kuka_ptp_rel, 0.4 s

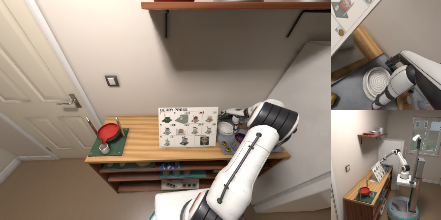R joints 48 44 78 31 58 -109, 616 -417 68, 1 0 -100, 96 29 1, 136, tips 21 -16 175, 34 147 178, 9 149 178, -14 57 94, -30 55 85. Torso joints 519. Base. Camera 26 147 775, 75 -7 -65, -9 -100 0

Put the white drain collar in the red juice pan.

PTP_REL {A1 -0.12, A2 1.83, A3 0.64, A4 2.70, A5 -2.56, A6 -2.03}
GRIP(131.9)
SET_thumb({thumb_x 0.1, thumb_y 5.1, thumb_z 2.3})
SET_index({index_x -0.2, index_y -6.4, index_z 0.9})
SET_middle({middle_x -0.2, middle_y -4.0, middle_z 0.1})
